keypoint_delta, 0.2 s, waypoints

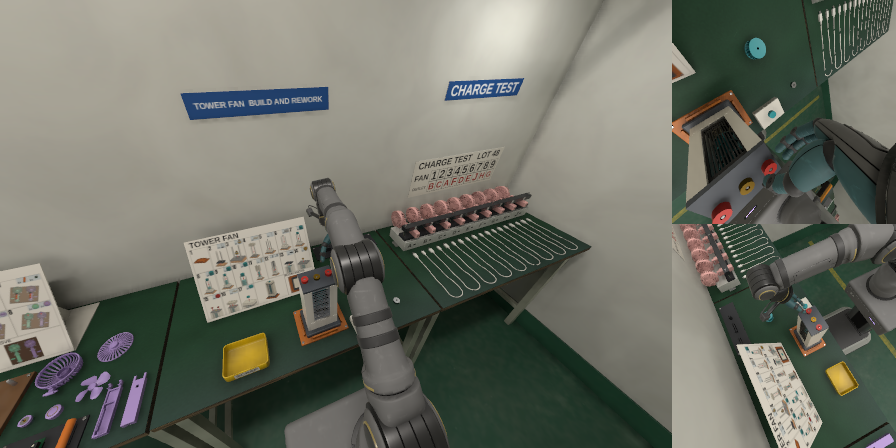R -20 505 481, -35 66 -67, 84 53 9, 31, tips 13 17 105, 20 61 106, 5 61 105. Base. Camera 775, 0 60 80, 100 0 0

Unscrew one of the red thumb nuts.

R451455457526569565548540559t500500500i500500500m500500500 B500500500
